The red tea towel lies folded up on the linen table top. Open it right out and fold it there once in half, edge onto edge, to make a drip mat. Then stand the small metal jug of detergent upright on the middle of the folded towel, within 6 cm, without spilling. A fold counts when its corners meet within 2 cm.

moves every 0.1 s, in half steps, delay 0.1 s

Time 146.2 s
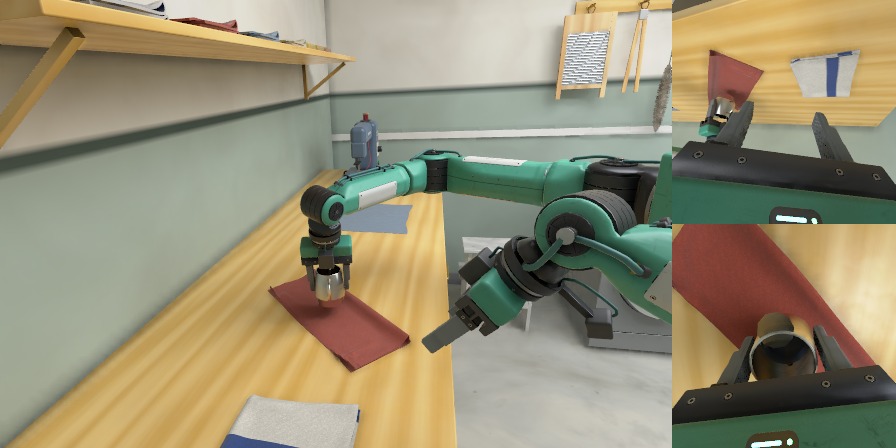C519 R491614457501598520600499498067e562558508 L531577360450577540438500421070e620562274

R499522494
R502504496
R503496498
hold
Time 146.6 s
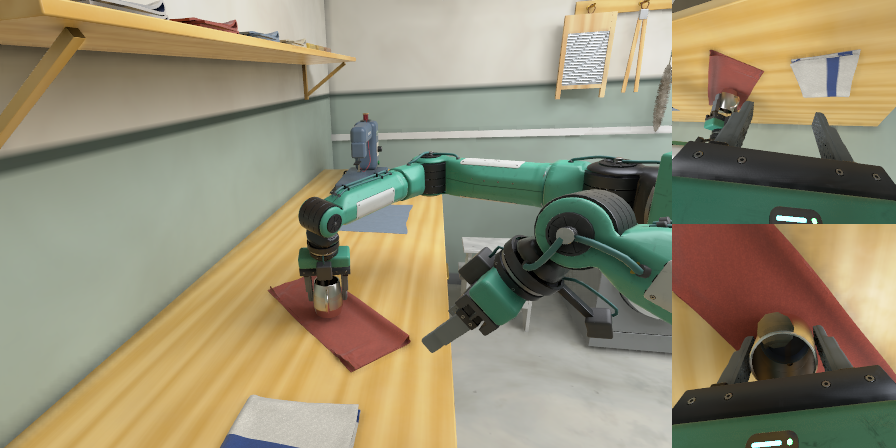C519 R490619456501598520600500498067e561559506 L531577360450577540438500421070e620562274

hold
R503498501
R502502499
R502504499
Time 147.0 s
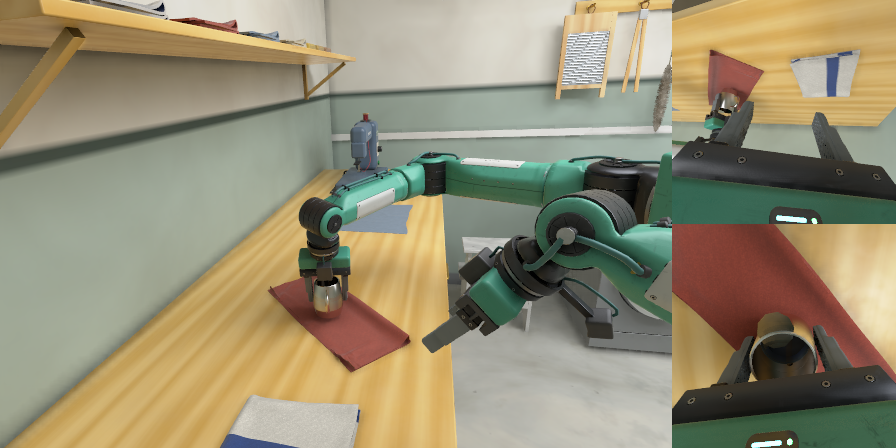C519 R490619456501598520600500498067e561559506 L531577360450577540439500421070e620562274

R503504498
R504504500
R503504501
R503504501
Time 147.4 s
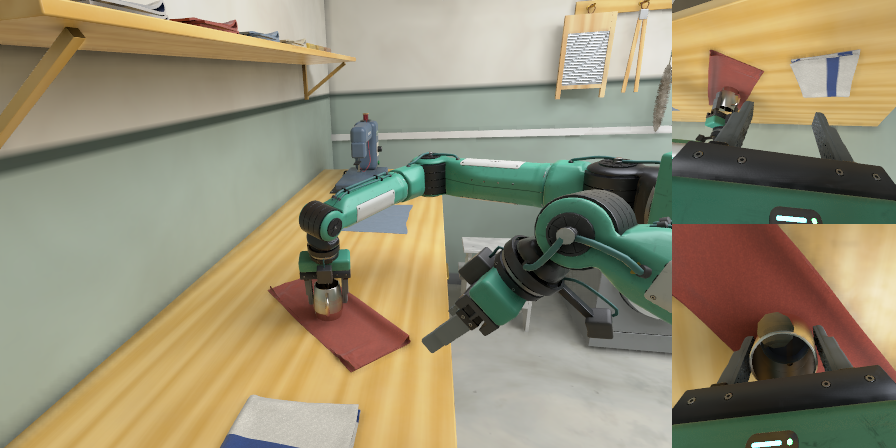C519 R490621456501598520600500498067e561559506 L531577360450577540438500421070e620562274

R503496498
hold
hold
R503496501
